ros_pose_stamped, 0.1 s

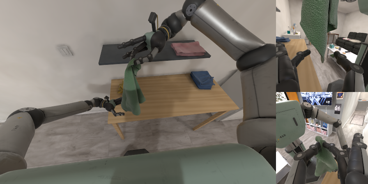R 444 -31 560, -57 76 -31, 80 60 0, 1, tips 0 -10 146, 23 88 141, 0 8 148, -23 78 145. L 444 53 180, -38 -92 9, -92 38 1, 63, tips 0 42 145, 23 -99 132, 0 -39 146, -23 -99 132. Base. Head -6 52. Camera 131 -8 763, 61 -6 -79, -10 -99 0
right_pose: {position: {x: 0.4437, y: -0.0314, z: 0.5596}, orientation: {x: -0.362, y: -0.723, z: -0.262, w: 0.527}}
right_gripper: {position: 0.0009}
right_thumb: {thumb_x: 0.0000, thumb_y: -0.0103, thumb_z: 0.1459}
right_index: {index_x: 0.0230, index_y: 0.0880, index_z: 0.1407}
right_middle: {middle_x: 0.0000, middle_y: 0.0083, middle_z: 0.1476}
right_ring: {ring_x: -0.0230, ring_y: 0.0775, ring_z: 0.1451}
left_pose: {position: {x: 0.4440, y: 0.0534, z: 0.1795}, orientation: {x: 0.377, y: -0.558, z: 0.407, w: 0.617}}
left_gripper: {position: 0.0632}
left_thumb: {thumb_x: 0.0000, thumb_y: 0.0417, thumb_z: 0.1449}
left_index: {index_x: 0.0230, index_y: -0.0992, index_z: 0.1322}
left_middle: {middle_x: 0.0000, middle_y: -0.0392, middle_z: 0.1464}
left_ring: {ring_x: -0.0230, ring_y: -0.0992, ring_z: 0.1321}
base: {forward: 0.0000, left: 0.0000, turn_left: 0.000}
head: {pan: -0.105, tilt: 0.908}

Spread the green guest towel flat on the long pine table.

right_pose: {position: {x: 0.4438, y: -0.0314, z: 0.5597}, orientation: {x: -0.362, y: -0.723, z: -0.261, w: 0.527}}
right_gripper: {position: 0.0000}
right_thumb: {thumb_x: 0.0000, thumb_y: 0.0181, thumb_z: 0.1292}
right_index: {index_x: 0.0230, index_y: 0.0891, index_z: 0.1397}
right_middle: {middle_x: 0.0000, middle_y: -0.0327, middle_z: 0.1192}
right_ring: {ring_x: -0.0230, ring_y: 0.0772, ring_z: 0.1452}
left_pose: {position: {x: 0.4384, y: 0.0472, z: 0.1817}, orientation: {x: 0.378, y: -0.558, z: 0.411, w: 0.613}}
left_gripper: {position: 0.0645}
left_thumb: {thumb_x: 0.0000, thumb_y: 0.0419, thumb_z: 0.1449}
left_index: {index_x: 0.0230, index_y: -0.1032, index_z: 0.1282}
left_middle: {middle_x: 0.0000, middle_y: -0.0401, middle_z: 0.1463}
left_ring: {ring_x: -0.0230, ring_y: -0.1032, ring_z: 0.1281}
base: {forward: 0.0001, left: -0.0002, turn_left: 0.000}
head: {pan: -0.103, tilt: 0.906}
